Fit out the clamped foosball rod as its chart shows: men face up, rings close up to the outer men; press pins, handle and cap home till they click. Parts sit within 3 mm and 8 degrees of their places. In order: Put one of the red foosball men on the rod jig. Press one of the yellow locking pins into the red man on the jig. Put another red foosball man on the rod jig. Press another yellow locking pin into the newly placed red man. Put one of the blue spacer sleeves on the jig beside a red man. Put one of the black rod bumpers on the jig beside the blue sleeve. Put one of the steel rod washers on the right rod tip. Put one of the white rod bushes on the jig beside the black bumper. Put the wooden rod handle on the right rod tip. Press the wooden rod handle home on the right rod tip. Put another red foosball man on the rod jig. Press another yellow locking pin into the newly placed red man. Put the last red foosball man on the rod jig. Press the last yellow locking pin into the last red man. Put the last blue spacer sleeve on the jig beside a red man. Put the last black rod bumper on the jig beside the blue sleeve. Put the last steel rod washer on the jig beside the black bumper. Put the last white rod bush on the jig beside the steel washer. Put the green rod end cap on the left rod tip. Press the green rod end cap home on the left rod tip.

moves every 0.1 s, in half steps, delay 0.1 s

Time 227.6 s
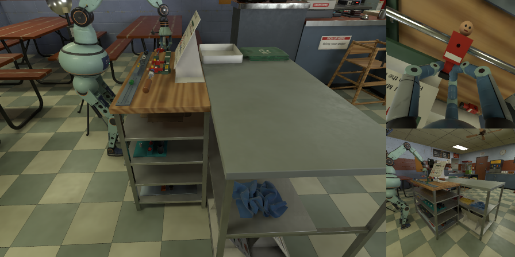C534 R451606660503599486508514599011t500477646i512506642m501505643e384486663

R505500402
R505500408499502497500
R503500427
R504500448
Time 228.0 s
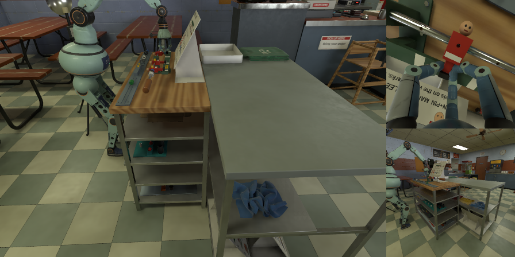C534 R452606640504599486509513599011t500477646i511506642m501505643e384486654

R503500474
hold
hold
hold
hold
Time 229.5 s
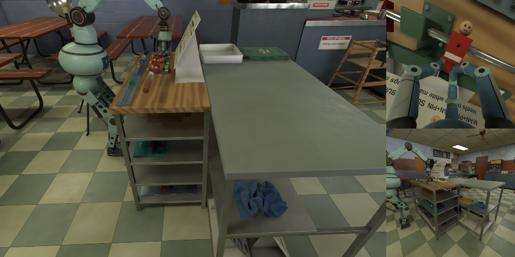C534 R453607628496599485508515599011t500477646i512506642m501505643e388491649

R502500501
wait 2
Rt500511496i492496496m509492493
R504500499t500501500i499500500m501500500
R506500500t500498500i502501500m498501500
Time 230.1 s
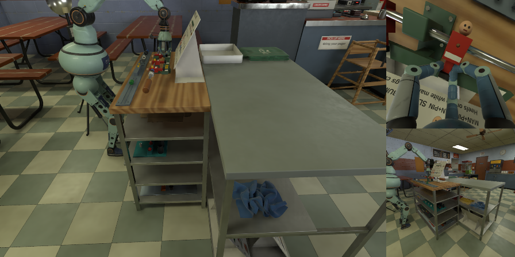C534 R453607628496599485508515599013t500477646i513506643m501506643e388491649

R508502501t500496500i503502500m496502500
R508500501t500492500i506505501m485506502
R506496500t500491499i507505502m474511503
R502488501t500493500i507505503m471512503
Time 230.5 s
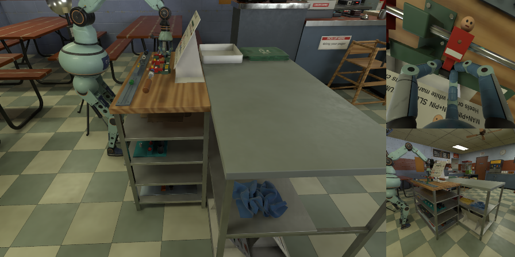C534 R454607628496599485508515599028t500469646i519510644m491511643e388492649

R498480499t500501500i506504502m473510502
R498466499t500505501i504503502m487502502
R490456499502502501500i498499501m502496501
R454468492503510499500t500510500i497499501m508495501
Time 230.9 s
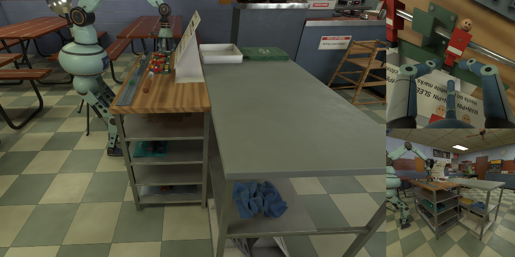C534 R453600628496599486509514599046t500470647i524513646m469517646e385488649

R418484485506518496500t500506499i496498500m510495500
R400492483508522494500t500506500i496498500m509495500
R393496483508522496500t500503500m504498500
R396508482508524496500m504498500
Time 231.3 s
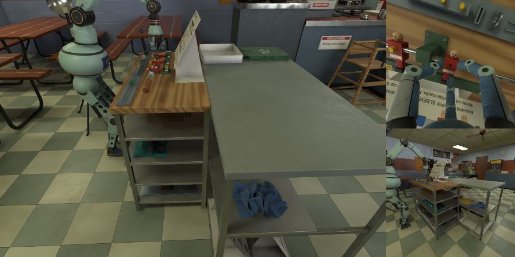C534 R433597625498600491524509597029t500478647i519511646m479512647e372476647

R402524482510524497500t500505498i494496497m506497497
R412544485509524499500t500501500i499500500m502499500
R424558487507524498500
R448552490504518499500t500498501i502502502
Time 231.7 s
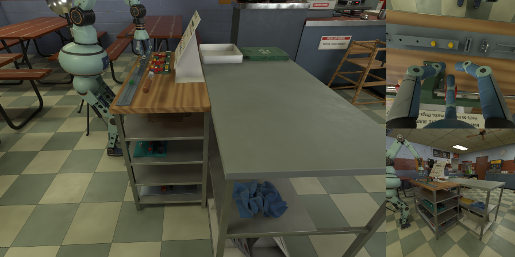C534 R413606622500600498542502591024t500480646i517510646m482510646e366473644

R469540493504512499500
R484522496i501500500
hold
hold
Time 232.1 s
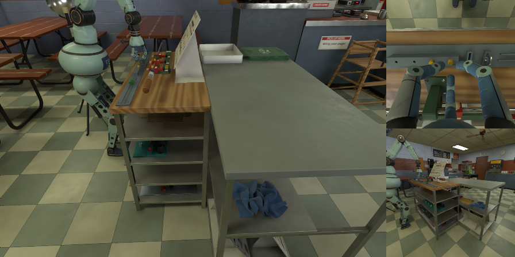C534 R409612621500600500546500589026t500479647i518511647m482511647e368474641

hold
hold
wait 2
R498514499
R498530499
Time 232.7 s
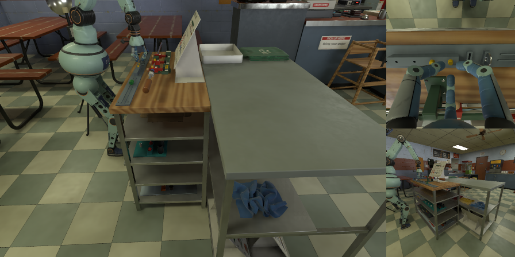C534 R409613621500600500546500589026t500479647i518510646m482511647e369475641

R498532499
R500524500
R499514502
hold
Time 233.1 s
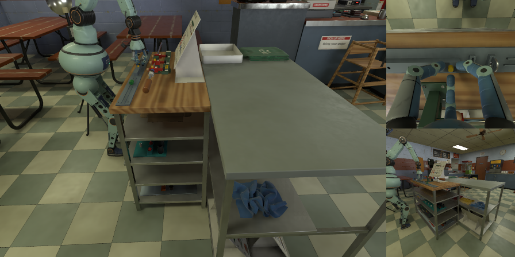C534 R409618621500600500546500589026t500479646i518510646m482511647e372478639

Rt500504500i496498500m504497500
hold
Rt500504500m504497500
Rt500504500i496498500m505498500
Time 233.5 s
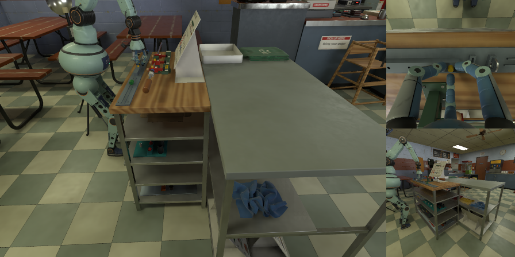C534 R409618621500600500546500589019t500482646i515509646m485509647e372478640

R500502500t500504500m505498500
Rt500504500i496498500m505498500
Rt500504501m505497500
Rt500504501i496498501m505497500
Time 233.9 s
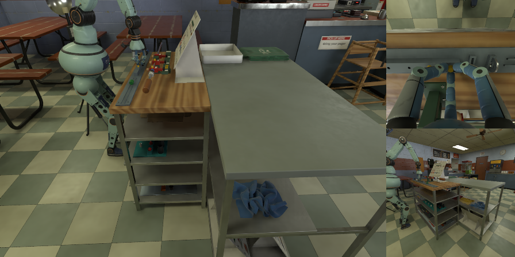C534 R409618621500600500546500589011t500486646i512507646m489507647e372478640

Rt500502499i497498498m504497497
Rt500505496i492495495m509494494
Rt500508494i488493492m513492490
hold
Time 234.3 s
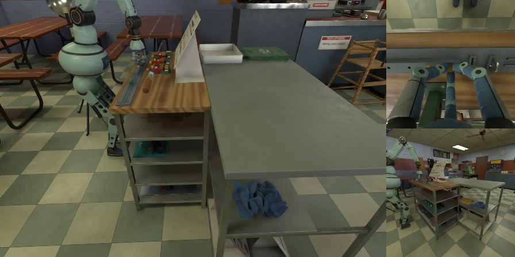C534 R409618621500600500546500589008t500488646i510506646m490506647e372478640

Ri490494494
Rm513493492
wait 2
R502474501
R509448503
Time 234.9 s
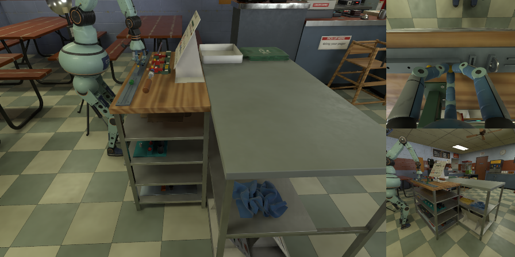C534 R409618621500600500546500589007t500488645i510506646m490506646e371477640

R531430507
R555426513
R571424515m511493493
R576432514
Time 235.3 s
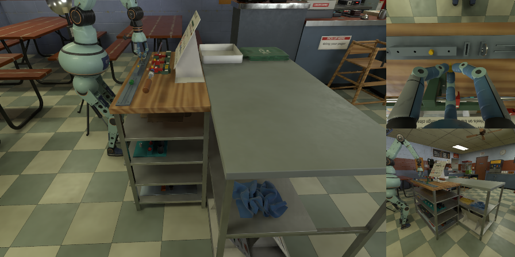C534 R417602623500600500546500589007t500488645i510506646m491506646e365472645

R583452513
R583478511
R570498506
R550508503
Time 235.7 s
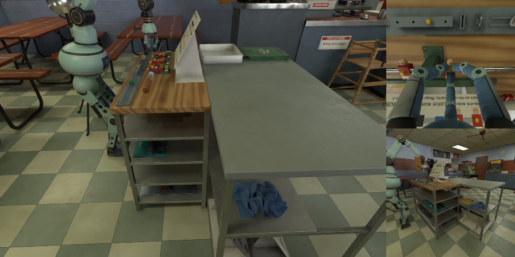C534 R435593626500600500546501589007t500488645i510506646m491506646e371476646

R525506501
hold
R500500500
hold
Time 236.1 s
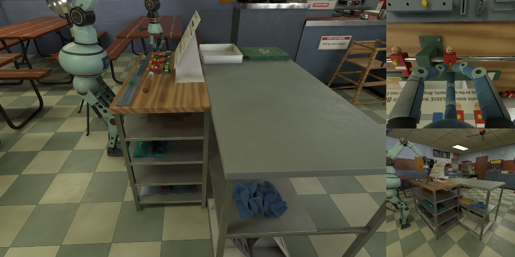C534 R440594626500600500546500589007t500488645i510506646m491506646e373478645

hold
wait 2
R501508498504500501500
R501518496505500504500
R501520496
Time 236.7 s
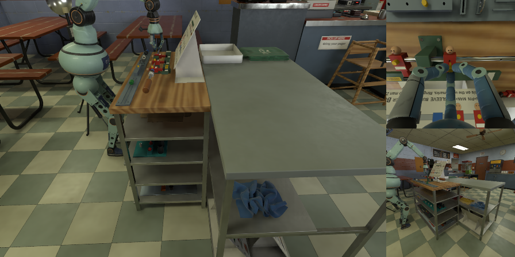C534 R440595626500600501546499589007t500488645i510506646m491506646e374478645

R501516498
R500516500
R500514500
R500512500
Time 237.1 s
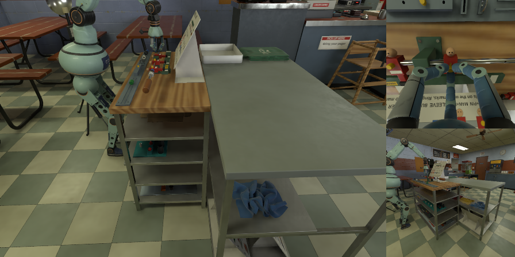C534 R440599625498600502547499589007t500488645i510506645m491506646e377480644

hold
hold
hold
Rt500504498i495497497m505496497
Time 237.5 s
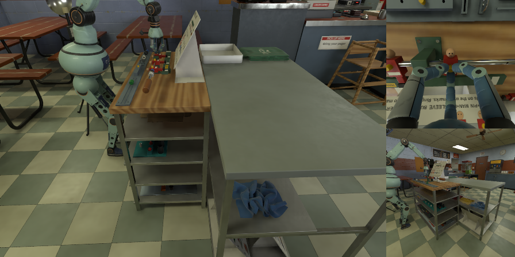C534 R440600625498600502546499589007t500488645i510506645m491506646e377481644

Rt500501500i499500500m501500500
Rt500498500i502501500m498501500
hold
hold
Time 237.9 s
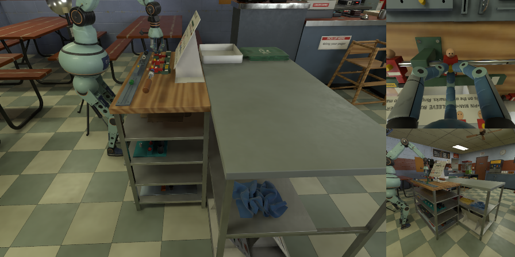C534 R440600625498600502546499589011t500486645i512507646m489507646e377481644

hold
R500498500
R500492500
R500488500
R499488502497500497500
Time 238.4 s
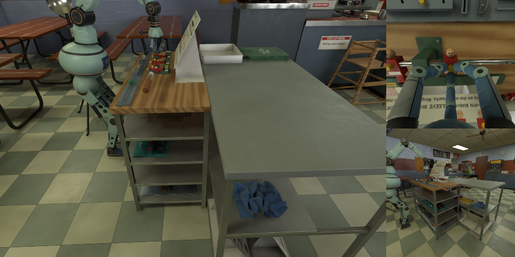C534 R440599625498600502546499589012t500485645i512507646m489507646e376480644

R499490502t500502501i497499501m503498501
R500492500
R498496499t500503501
Rt500504500i496498500m505497500
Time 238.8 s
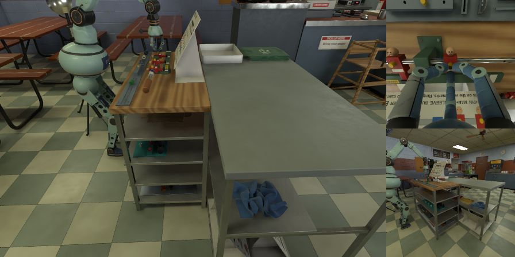C534 R440597625500600501546500589007t500487646i510506647m491505647e375479645

R500500500t500505500i496497500m505497500
Rt500505500i496497500
R500504500t500505500i495497500
R500510500t500502499i498499499m503498498
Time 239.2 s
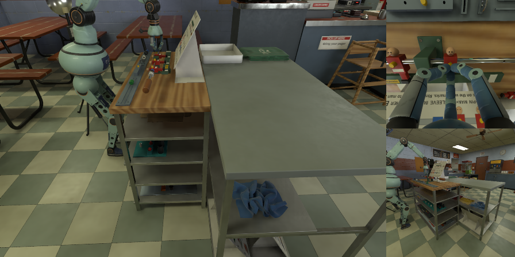C534 R440597625500600501546500589000t500492647i508504648m494504648e375479645

R500514500t500504497i494497496m507496496
R500518500t500507496i491495494m511494494
R498520499m510494495
R498522499i490495495m510494495
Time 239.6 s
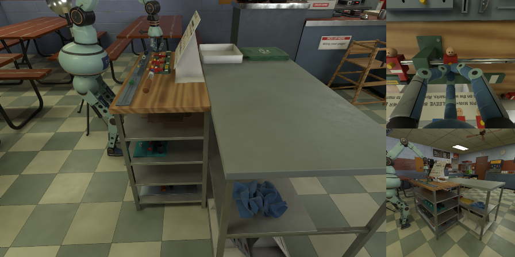C534 R440599625500600501546499589000t500492646i508503647m495503647e376480644

R500522500t500508497i489494494m511493494
R498520499t500509496i487494493m512492493
R498522499i486493492m513492492
R498522499499500502500t500509495
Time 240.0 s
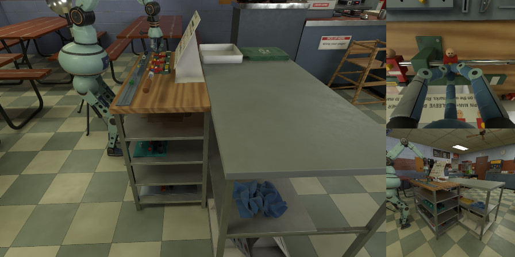C534 R440600625501600500546499589000t500493647i508503647m495503647e376480644

hold
hold
R498514499t500507496i488494493m511493493
R498506499t500501498i495498496m503498496
R498502499t500493500i504503499m494503499
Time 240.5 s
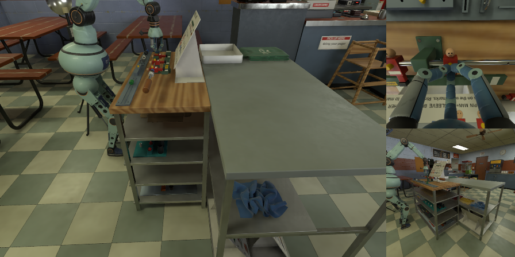C534 R440600625500600500546500589000t500493646i508503647m495503647e376480644

R498500499t500491501i507505500m491505500
R501498498
Rm494503501
R500504500t500499500
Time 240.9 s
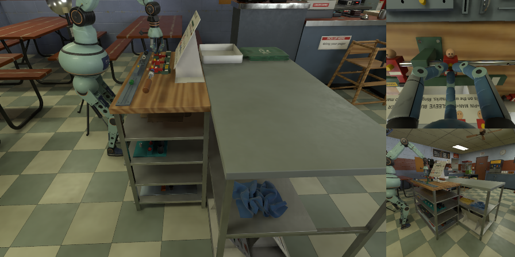C534 R440600625500600500546500589014t500484647i513507646m488507646e376480644

R500510500
R500512500
R500510500
hold
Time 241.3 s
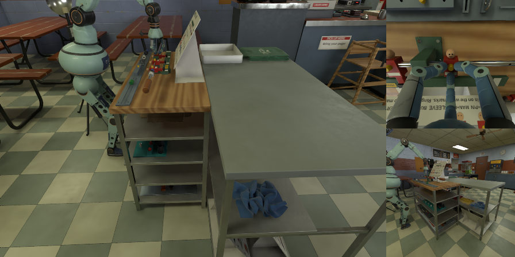C534 R440601625500600500546500589017t500484647i514508647m486508647e377481644

hold
Rt500505500i495497500m504498500
hold
Rt500505500m504498500
Rt500501500i500500499m504497500
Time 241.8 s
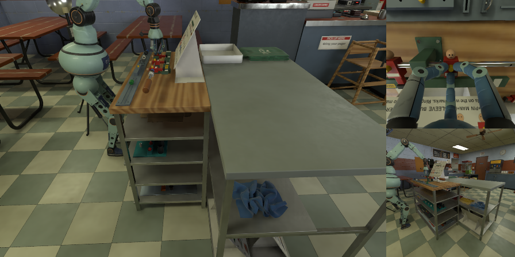C534 R440601625500600500546500589011t500487647i512507647m488507647e377481644

R500504500t500500499i500500499m504497500
Rt500502499i498499499m501500500
Rt500505498i493496497m504498497
Rt500509496i489493495m507496495
Rt500511495i487492493m511494493
R500498500
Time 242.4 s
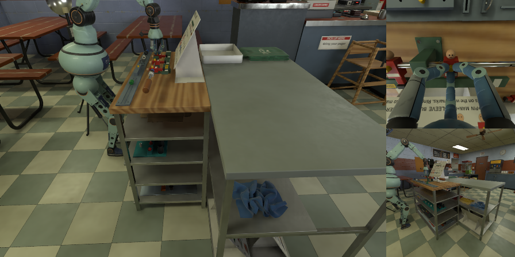C534 R440602625500600500546500589007t500489647i511507647m491505646e377481644

R500496500
hold
R500496500
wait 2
R500498500t500507497i491494495m508496496
R500500500t500502499i497498499m503499499
R500496500t500499500i501501500m499501500
R500490500t500497500i503502500m497502500
R499476502t500495499i504502499m496502499
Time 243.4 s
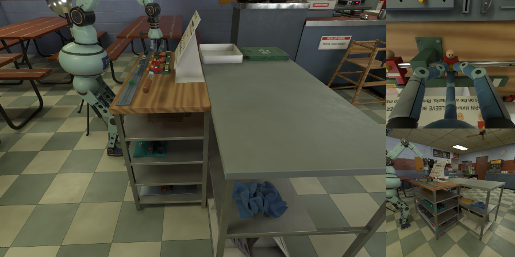C534 R440601625500600500546500589010t500487647i512508647m490506646e377481644

R502466507500502500500t500497500i503501500m497502500
R512478538501512498500t500486500i512506500m487507501
R522500574499524496500t500485500i512507500m486508501
R529510591500530494500
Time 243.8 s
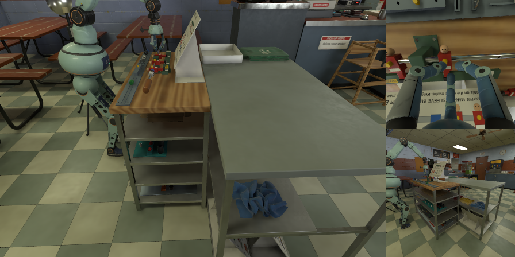C534 R442596631501600500552499585026t500478647i519511647m483510646e375478646

R531510596503532492500
R529510596503532492500
R531510596503532492500
R534510595504532495500i501500500
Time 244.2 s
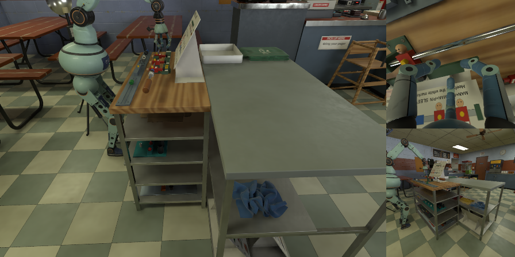C534 R449599655507600500573495568045t500469646i526516647m474515647e378480657

R539512593505532493500
R545516586505534493500
R553516583505534493500
R561518577505534491500
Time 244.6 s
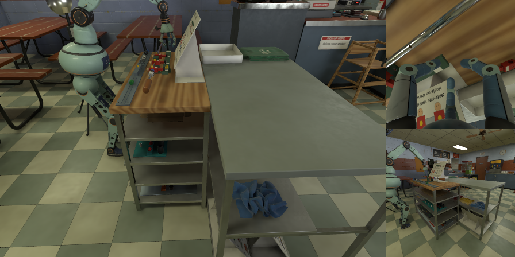C534 R460602675512599500588490547046t500469646i527515647m474515647e384486666

R568520571507534492500
R574524565507532492500
R580524561507532492500
R582524557507532492500
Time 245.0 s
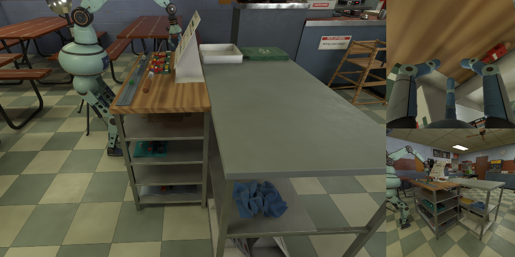C534 R476606690517599501596483523046t500469646i527515647m474515647e393499673

R581526552507530492500
R580524550507530492500
R577522547507528492500
R561518537505522493500
